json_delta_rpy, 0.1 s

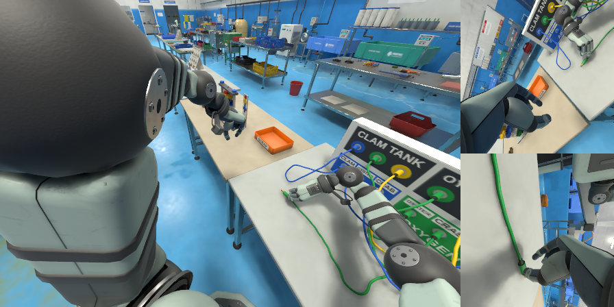R 551 44 836, 22 52 -83, -90 44 4, 11, tips 13 23 104, 13 56 105, 5 36 62, -9 34 55. L 466 280 1079, 9 18 -98, -91 41 -1, 11, tips 13 -23 104, 13 -56 105, 6 -36 63, -8 -34 56. Base. Head 35 41. Camera 123 49 1369, 61 43 -66, 57 -82 0

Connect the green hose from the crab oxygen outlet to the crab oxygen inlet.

{"right": {"position": {"x": 0.2, "y": -0.2, "z": -6.2}, "rotation": {"roll": 0.0, "pitch": 0.1, "yaw": -0.2}}, "left": {"grip": 0.14}}
